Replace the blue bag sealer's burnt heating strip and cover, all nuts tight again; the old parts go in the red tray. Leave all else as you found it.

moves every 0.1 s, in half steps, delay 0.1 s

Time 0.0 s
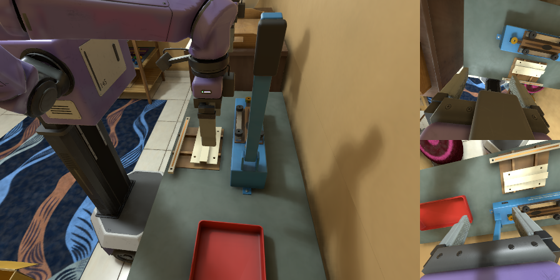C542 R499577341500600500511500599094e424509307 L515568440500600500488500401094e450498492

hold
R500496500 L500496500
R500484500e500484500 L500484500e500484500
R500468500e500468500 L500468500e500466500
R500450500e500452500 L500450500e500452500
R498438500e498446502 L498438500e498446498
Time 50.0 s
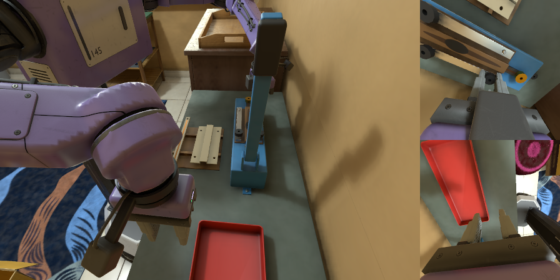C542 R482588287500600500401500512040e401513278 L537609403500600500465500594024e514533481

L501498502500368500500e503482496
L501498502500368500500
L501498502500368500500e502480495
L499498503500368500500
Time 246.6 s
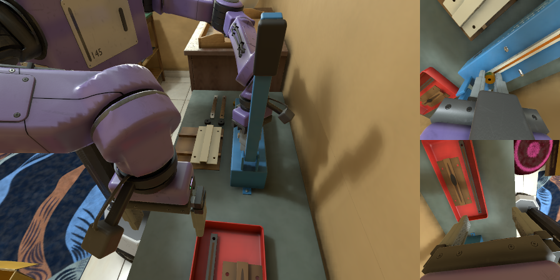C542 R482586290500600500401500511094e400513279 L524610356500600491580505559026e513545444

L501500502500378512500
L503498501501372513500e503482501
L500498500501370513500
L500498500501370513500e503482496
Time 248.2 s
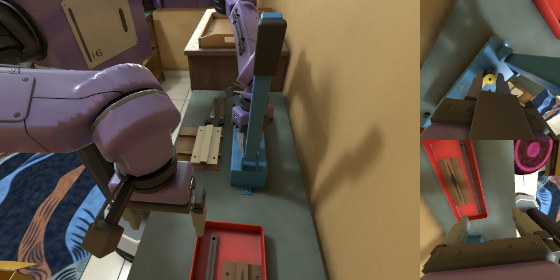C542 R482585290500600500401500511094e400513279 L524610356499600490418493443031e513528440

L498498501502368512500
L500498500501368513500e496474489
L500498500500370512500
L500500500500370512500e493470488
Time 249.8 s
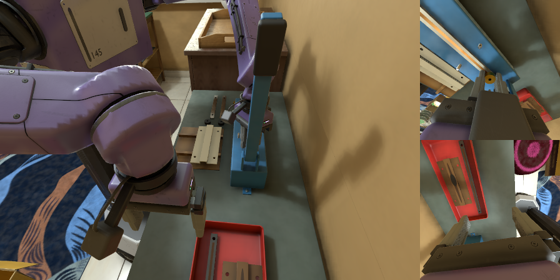C542 R482586290500600500401500511094e400513279 L524610356498600492551494414024e511519436

L501500502497558495500
L499500503498534497500
hold
hold
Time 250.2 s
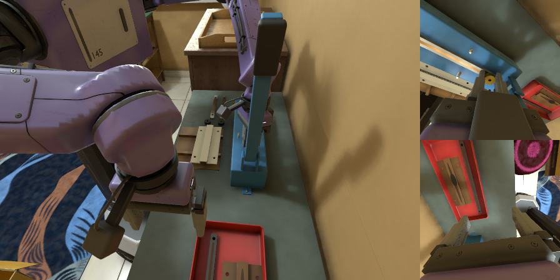C542 R482586290500600500401500511094e400513279 L525610357498600492526493404024e512521437

L499500503499502498500
L499500503499508498500
L499500503497534495500e505510509
L497500502497558495500
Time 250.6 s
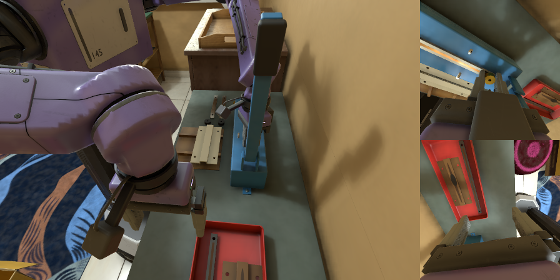C542 R482586290500600500401500511094e400513279 L525610357498600492522493403024e512522437

L497500504497552495500
L499500503498532497500
hold
hold
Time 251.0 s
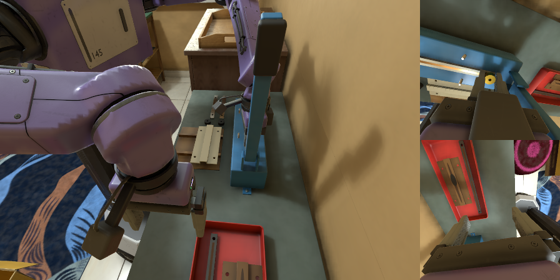C542 R482586290500600500401500511094e400513279 L525610356498600492497492400024e512523438

hold
L501500502500500500500
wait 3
L500500500
hold
hold
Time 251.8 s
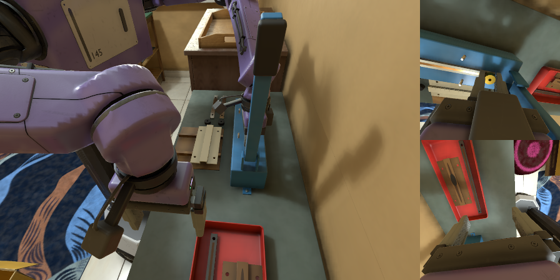C542 R482586290500600500401500511094e400513279 L525610356498600492496492400024e512523437

hold
L500500500500500500510
L500500500500500500509
hold
L501488506497502499500
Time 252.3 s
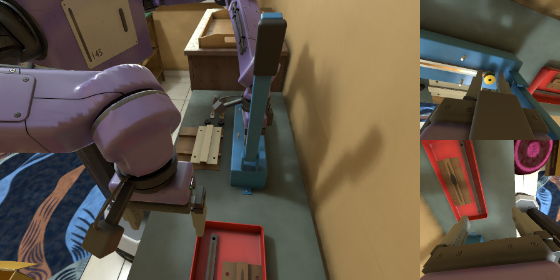C542 R482586290500600500401500511094e400513279 L525610356498600492496492400033e512523437

L501472513
L502462540502502499500
L505464573508500498500e510462559
L508472603511506499500e512464578
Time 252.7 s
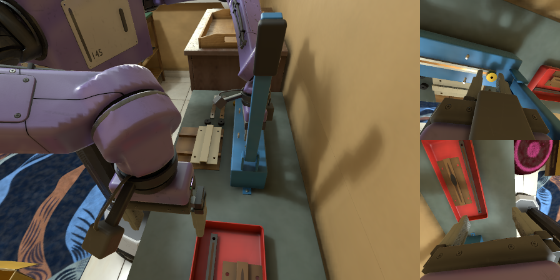C542 R482586290500600500401500511094e400513279 L525605360499600492495492400033e513518443

L508478620511514499500e511470593
L502486625509530500500e508478603
L496494626506546499500e504492613
L491500627504560500500e497502621
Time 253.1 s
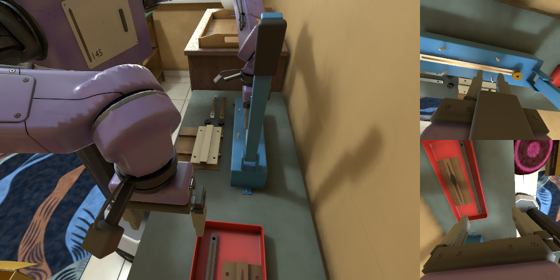C542 R482586290500600500401500511094e400513279 L526602381500600498484498401033e515514461

L490502625502566499503e489510623
L490502625502568499500e479512626
L490502625502568499500e470518627
L488502626502568499500
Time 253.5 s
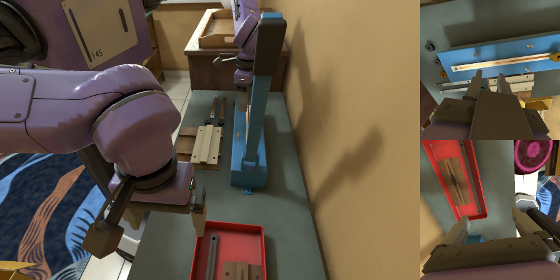C542 R482586290500600500401500511094e400513279 L525602402500600498448498415036e512516483

L489502628502568499500
L488502626503568501500
L490504625501568502500
L492518620503572501500
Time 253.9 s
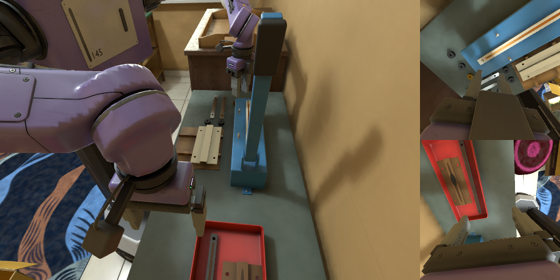C542 R482586290500600500401500511094e400513279 L523602424500600498418499443036e502520505

L491540611502576499500
L494568586502578499500
L496590555502572499500e478538526
L500590528500558500500
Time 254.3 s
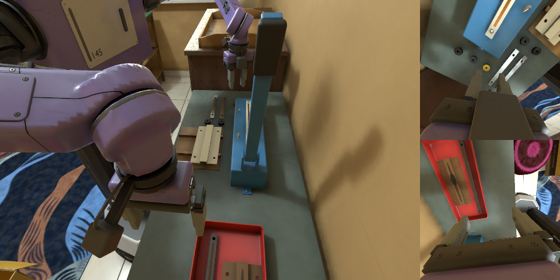C542 R481585290500600500401500511094e400513279 L522610442500600498401499485036e493528516

L501574513500544500500
L499546507500528500500
L499522503
hold
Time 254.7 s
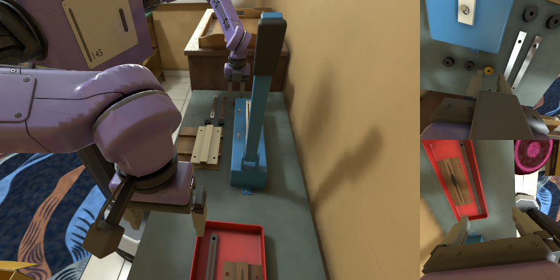C542 R482586290500600500401500511094e400513279 L522622445499600499401499510036e494530515

L500502500
hold
hold
L503510501
L504528500
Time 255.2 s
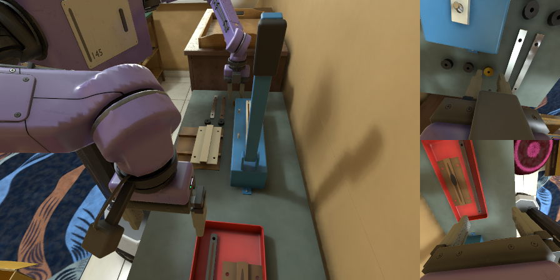C542 R482586290500600500401500511094e400513279 L522623445499600499401499511036e494530515

L504542500
L503546498
L503536501501500497500
L500520500503500496500
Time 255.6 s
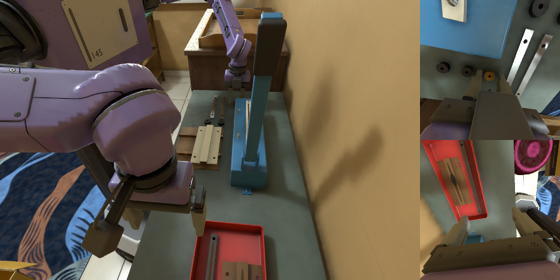C542 R482586290500600500401500511094e400513279 L523629445499600499401499511036e497531512

hold
hold
hold
L500498500500500500483
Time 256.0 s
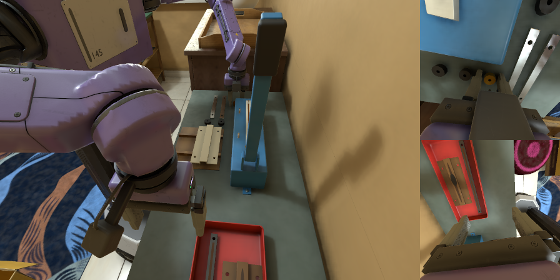C542 R482586290500600500401500511094e400513279 L523631445501600500401501510036e498531511

hold
hold
L500500500
hold
L500492500
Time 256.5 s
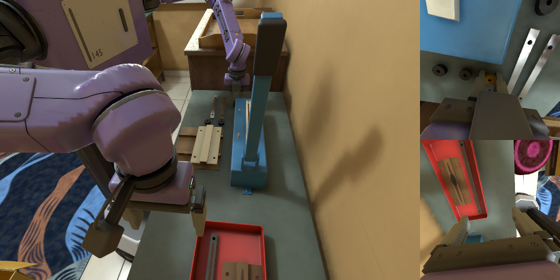C542 R482586290500600500401500511094e400513279 L523631445501600500401501510023e498531511

L500478500
L500468500
L498466501
L500474500
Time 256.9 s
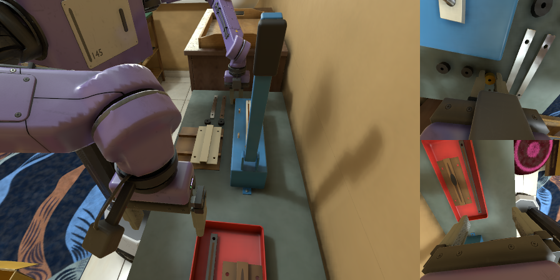C542 R482586290500600500401500511094e400513279 L523627445501600500401501510023e496530513

L500486500
L500494500
hold
hold
L499476498500488500500
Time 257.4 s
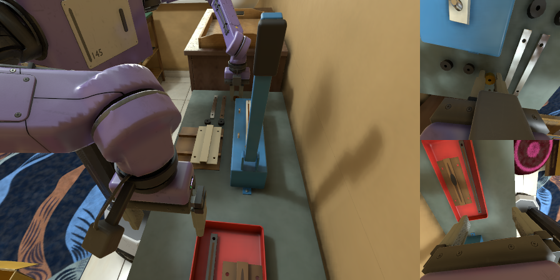C542 R482586290500600500401500511094e400513279 L523625445501600500401501510023e496530514

L499452498500472500500
L500432496500436500500
L498428492501404502500e486490515
L500430488501382502500
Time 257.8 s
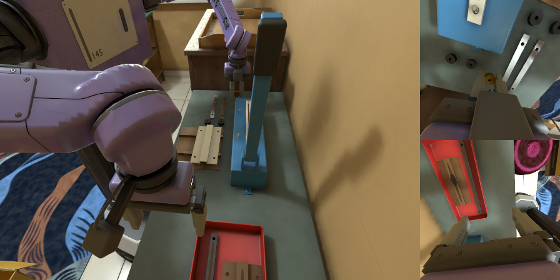C542 R482586290500600500401500511094e400513279 L523616444501600500401501486023e493528516

L503436485501376502500
L507444475500372500500
L509454467500372500500
L512466456500372500500
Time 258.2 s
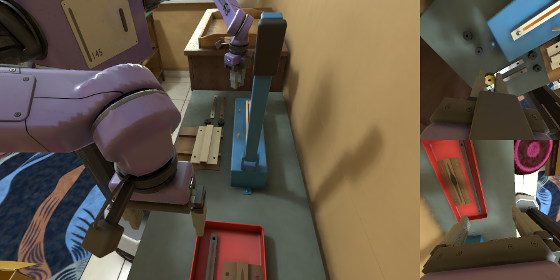C542 R482586290500600500401500511094e400513279 L523605441500600500437500422023e494524515

L517478449500372500500e539470455
L523488439500372500500e544472448
L527494434497372499500e546474435
L526498432499374498500e544470432
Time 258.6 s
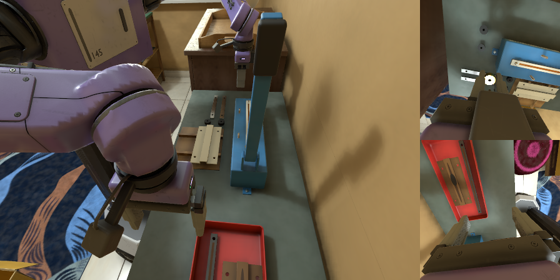C542 R482586290500600500401500511094e400513279 L527602432500600501510501401023e502519505

L524502433499378498500e540472429
L520506445499398498500
L516514459497422499500
L510524476497454499500
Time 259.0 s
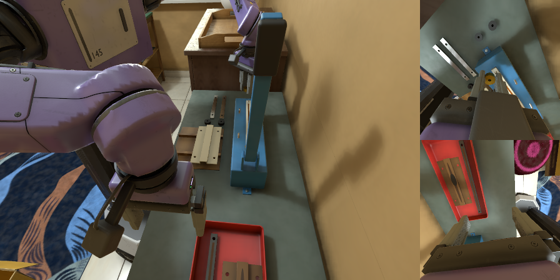C542 R482586290500600500401500511094e400513279 L531602421500600501571500430023e508515494

L503532489
L501524497
L500512500500500500500
hold
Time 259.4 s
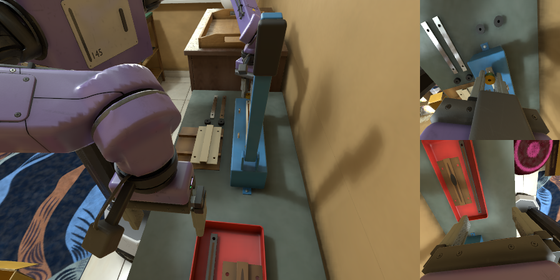C542 R482586290500600500401500511094e400513279 L531607419500600500581500441023e509515491

hold
hold
L500506500
L500510500
L498514501
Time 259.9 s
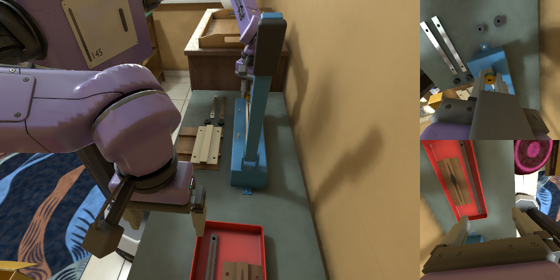C542 R482586290500600500401500511094e400513279 L532607419500600500581500441023e509516491

L500514500
hold
L500504500500506500500
L500500500500544500500e499512507
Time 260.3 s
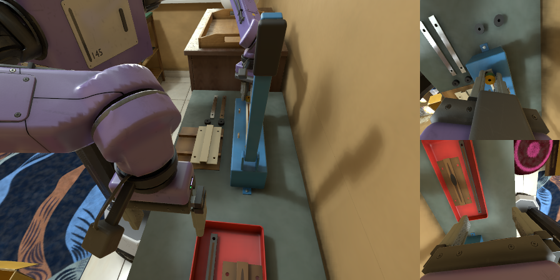C542 R482586290500600500401500511094e400513279 L532610419500600500580500441023e510516490

L500500500500588500500
L500500500500618500500e500526512
L498500501500630500500
L498500501500632500500
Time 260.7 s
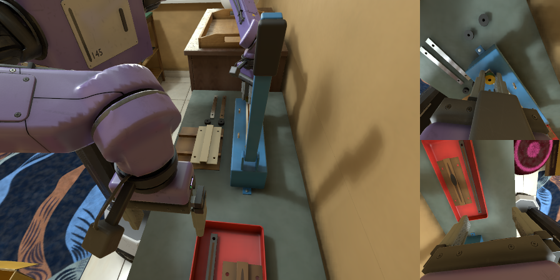C542 R482586290500600500401500511094e400513279 L532610419500600500541500409023e510520492

L498500501500632500500e498516508
L498500501500632500500
L498500501500632500500e497522511
L498500501500632500500
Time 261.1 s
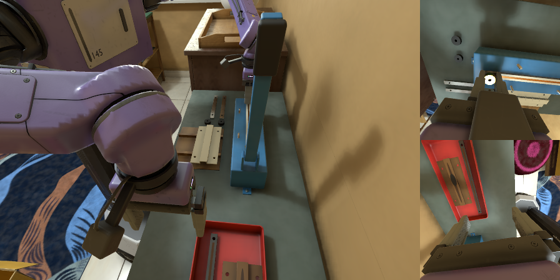C542 R482586290500600500401500511094e400513279 L532610419500600500462500407023e509523493

L498500501500632500500
L498500501500632500500e498518508
L498500501500632500500
L498500501500632500500
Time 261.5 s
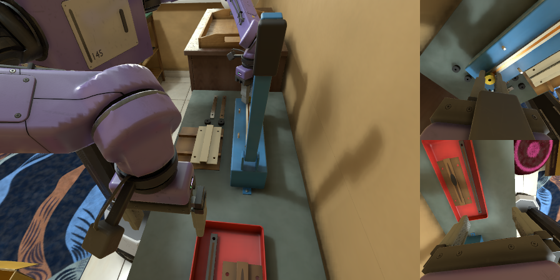C542 R482586290500600500401500511094e400513279 L532610419500600500407500463023e509526494

L498500501500634500500e498516505
L498500501500634500500
L498500501500632500500
L498500501500632500500e499514503
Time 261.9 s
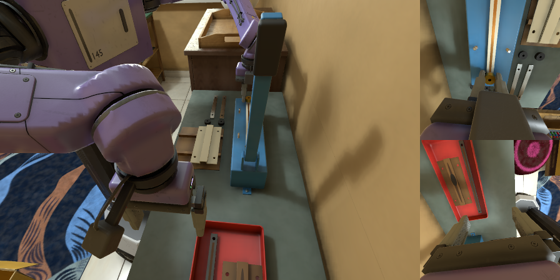C542 R482586290500600500401500511094e400513279 L532610419500600500409500542023e509528495

L500500500500632500500
L500500500500632500500e498518505
L500500500500632500500
L500500500500632500500
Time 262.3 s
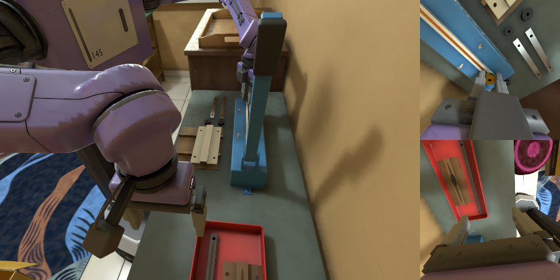C542 R482586290500600500401500511094e400513279 L531610419500600500467500595023e509531496

L500500500500634500500e496514505
L500500500500634500500
L500500500500632500500
L500500500500632500500e497514504
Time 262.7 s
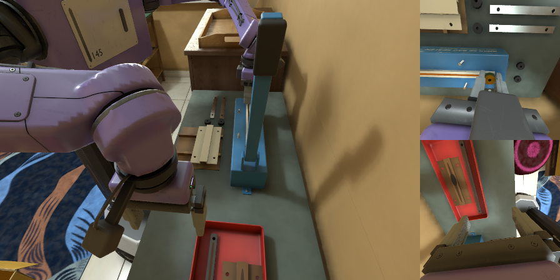C542 R482585290500600500401500511094e400512279 L532610419500600500546500589023e508532496

L500500500500624500500
L500500500500588500500
hold
L500500500500514500500
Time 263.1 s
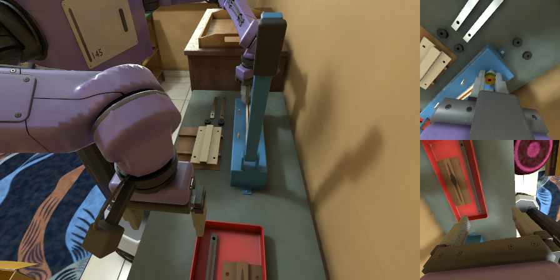C542 R482586290500600500401500511094e400513279 L532610419500600500591500542023e508534497

hold
hold
L500500500500456500510
L500500500500410500508e499494503
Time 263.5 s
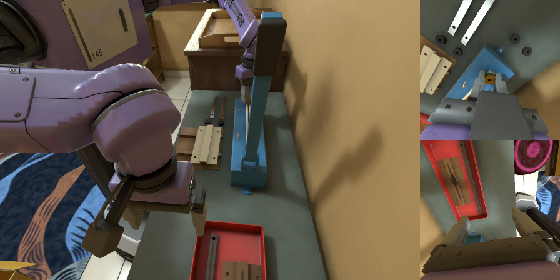C542 R482586290500600500401500511094e400513279 L532610419500600500592500540023e508534496

L500500500500378500500
L500500500500370500500
L500500500500368500500e503488496
L500500500500368500500
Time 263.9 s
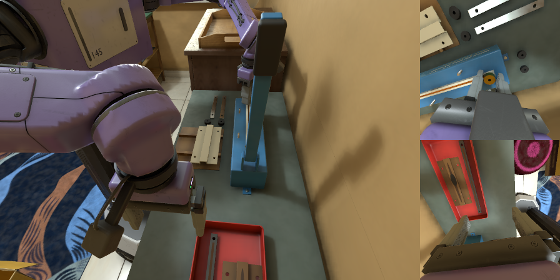C542 R482586290500600500401500511094e400513279 L532610419500600500544500590031e508532496

L498500501500368500500e500494500
L500498500500368500500
L500500500500368500500
L500498500500368500500e503488496
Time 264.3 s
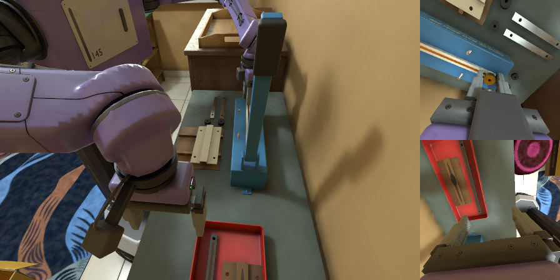C542 R482586290500600500401500511094e400513279 L531610419500600500465500594031e509530496

L500500500500368500500
L500500500500368500500
L500500500500368500500e501488497
L500498500500366500500
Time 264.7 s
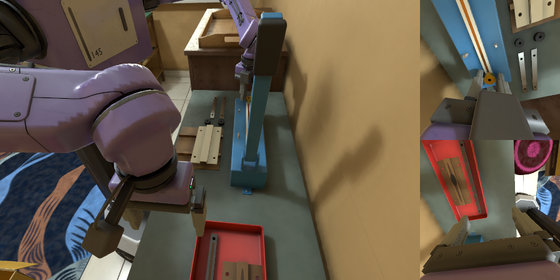C542 R482586290500600500401500511094e400513279 L532610419500600500408501540031e509527495

L500500500500366500500
L500498500501368502500e503488494
L498500501500368500500
L498500501500368500500
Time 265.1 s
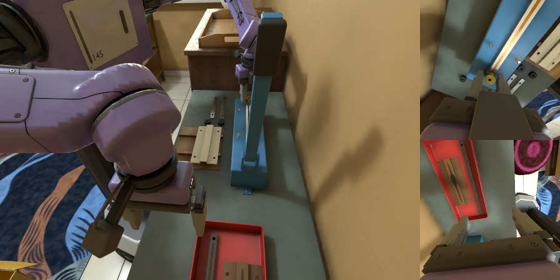C542 R482585290500600500401500511094e400513279 L532610419500600500408500461031e509525494

L500502500500368500500e502484495
L500500500500368500500
L500500500500368500500e502488495
L500498500500368500500
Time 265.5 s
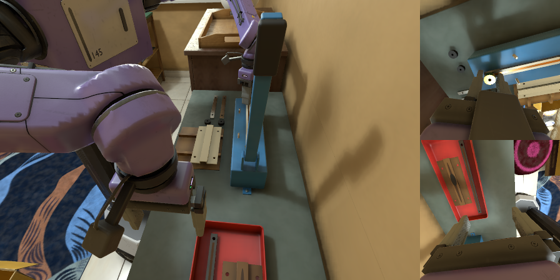C542 R482586290500600500401500511094e400513279 L531610419500600500465500406031e510522493

L500498500500368500500
L500498500499368498500e501482493
L500500500499368498500
L500500500500382500487
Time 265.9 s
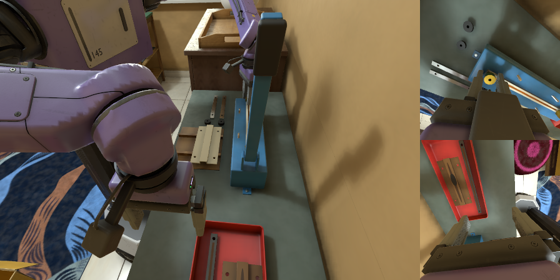C542 R482586290500600500401500511094e400513279 L531610419500600500543500410031e510519491

L500500500498456501500e499494498
L500500500500542500500
L500500500500604500500e498520513
L501500502500628500500
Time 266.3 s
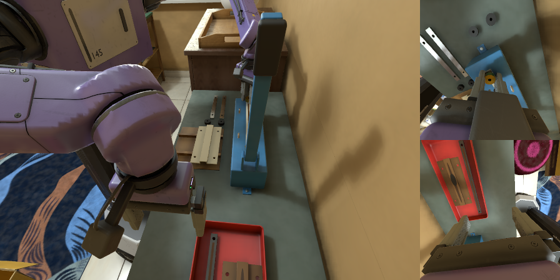C542 R482586290500600500401500511094e400513279 L531610419500600500558500418024e510519491

L500500500500632500500e498522513
L500500500500632500500
L500500500500632500500e499522510
L500500500500634500500
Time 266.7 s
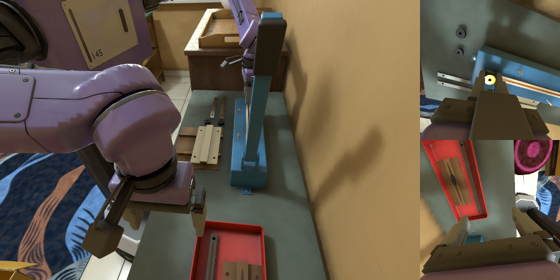C542 R482586290500600500401500511094e400513279 L531610419500600500482500402024e510522493

L500500500500632500500
L500500500500632500500e498518508
L500500500500632500500
L500500500500632500500
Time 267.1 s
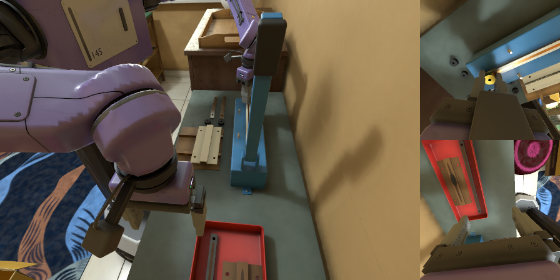C542 R482586290500600500401500511094e400513279 L532610419500600500416500445024e509525494

L500500500500634500500e499516503
L500500500500632500500
L500498500500632500500e498520505
L500498500500632500500
